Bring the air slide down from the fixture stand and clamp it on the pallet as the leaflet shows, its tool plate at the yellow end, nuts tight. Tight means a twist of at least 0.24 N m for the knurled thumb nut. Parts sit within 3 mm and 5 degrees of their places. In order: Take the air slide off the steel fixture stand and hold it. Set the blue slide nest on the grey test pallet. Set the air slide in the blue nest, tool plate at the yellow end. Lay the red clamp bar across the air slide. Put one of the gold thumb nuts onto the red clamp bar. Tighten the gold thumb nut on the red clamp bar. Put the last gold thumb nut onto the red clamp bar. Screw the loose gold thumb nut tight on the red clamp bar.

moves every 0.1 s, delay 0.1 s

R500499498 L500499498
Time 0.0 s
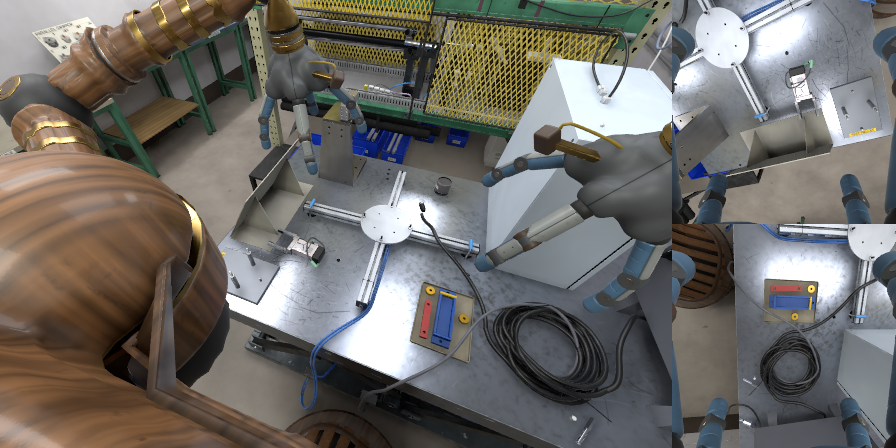C550 R575582308485597521589504546195t500390679i609500679m500609679r391500679e661552232 L487587385516599504503504400195t500610679i610500679m500390679r390500679e383556351

B497502497
B491508491
B482516482
B473523473
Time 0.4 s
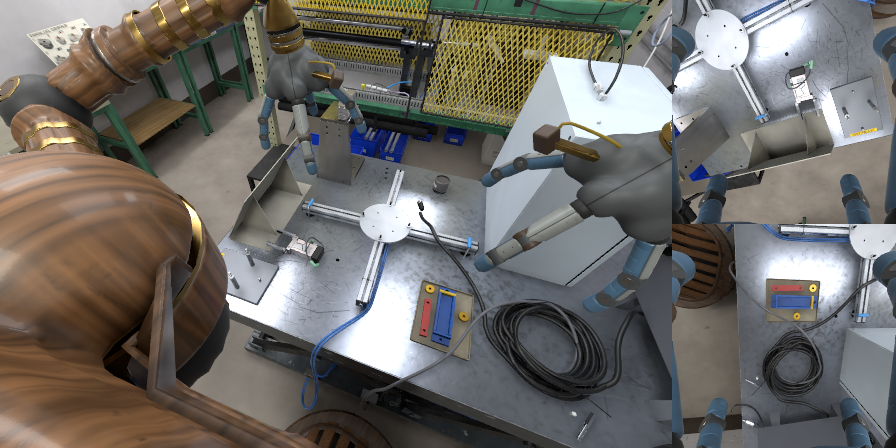C550 R574582308485597521589504546195t500390679i609500679m500609679r391500679e659552232 L486587384516599504503503400195t500610679i610500679m500390679r390500679e381556350

B465530465
B460535459
B455540454
B453542451
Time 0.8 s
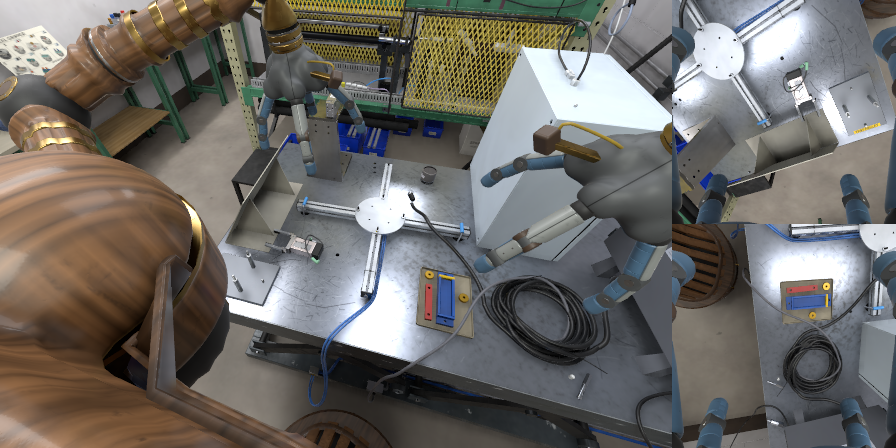C550 R575582308485597521589503546195t500390679i609500679m500609679r391500679e661552233 L486587384517599504503504400195t500610679i610500679m500390679r390500679e382556351

R501501501 B452543450
B453543451
B455541453
B459537456
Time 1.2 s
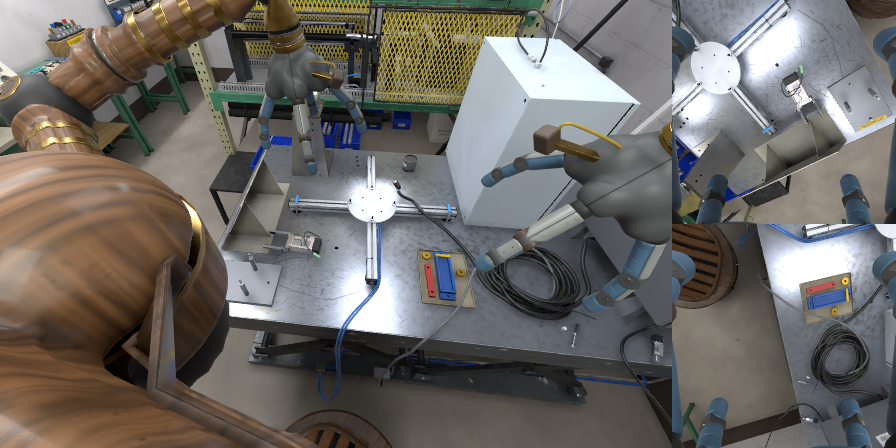C550 R575582308485597521589504546195t500390679i609500679m500609679r391500679e661552233 L487587385517599504503504400195t500610679i610500679m500390679r390500679e384556352

B464531462
B471525470
B479518479
B488510488
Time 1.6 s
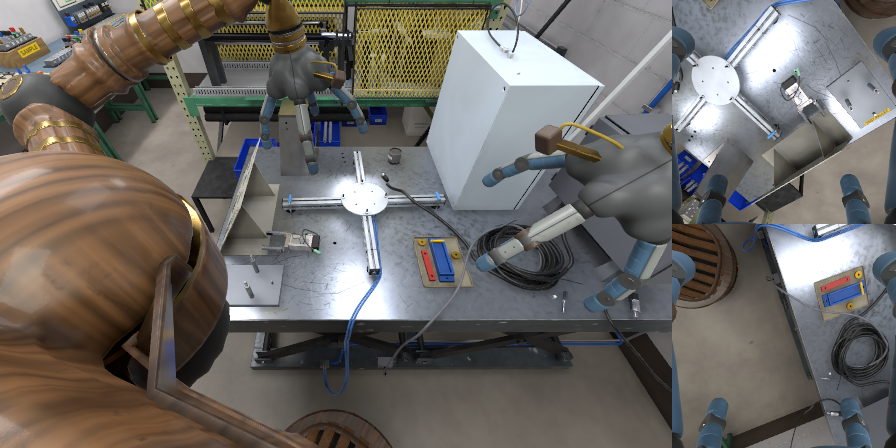C550 R576582309485597521589503546195t500390679i609500679m500609679r391500679e663552233 L488587385517599504503504400195t500610679i610500679m500390679r390500679e385556352

B495505494
B496508490
B493518479
B489530467
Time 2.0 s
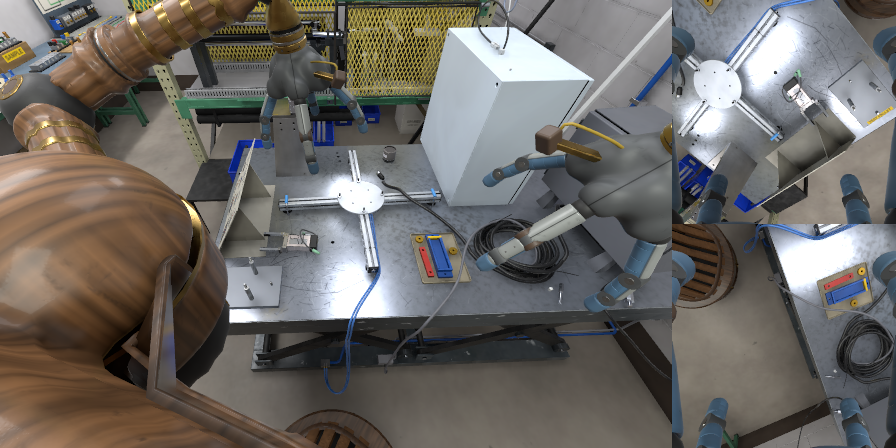C550 R575583308485597521589504546195t500390679i609500679m500609679r391500679e659552232 L487587385516599504503504400195t500610679i610500679m500390679r390500679e381556351

B486539457
B483547449
B481552443
B481554440
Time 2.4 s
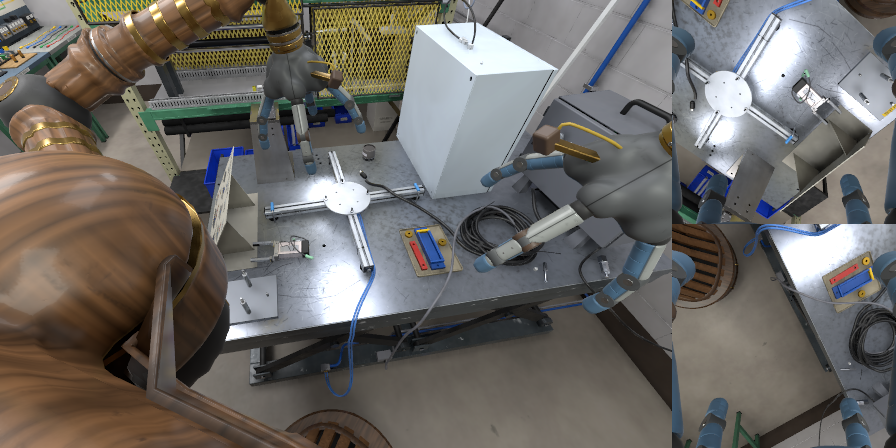C550 R575582308485597521589503546195t500390679i609500679m500609679r391500679e661552233 L487587385517599504503504400195t500610679i610500679m500390679r390500679e383556351

B482553440
B483551443
B484546448
B486539456
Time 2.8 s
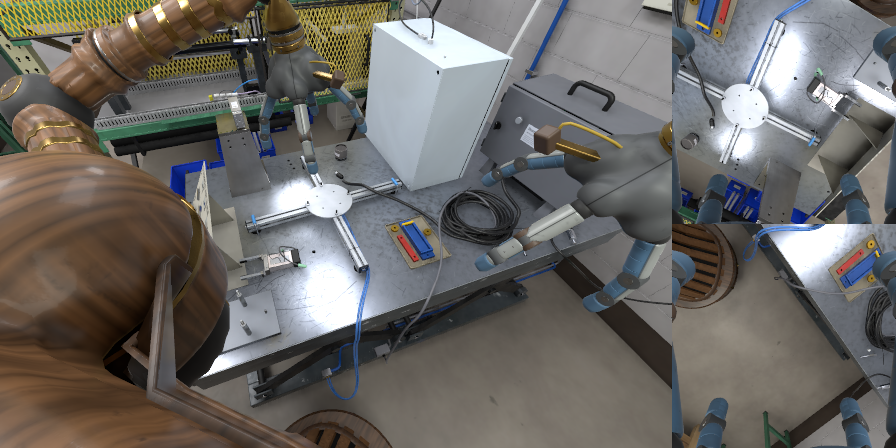C550 R576582308485597521589504546195t500390679i609500679m500609679r391500679e662552232 L487587385517599504503503400195t500610679i610500679m500390679r390500679e384556351

B489529466
B493519478
B497508490
hold
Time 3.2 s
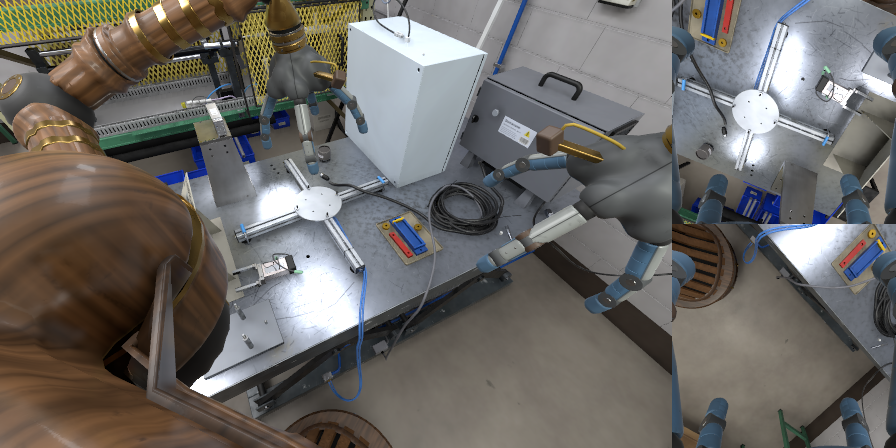C550 R576582308485597521589503546195t500390679i609500679m500609679r391500679e663552231 L488587384517599504503504400195t500610679i610500679m500390679r390500679e385556351

hold
hold
hold
hold
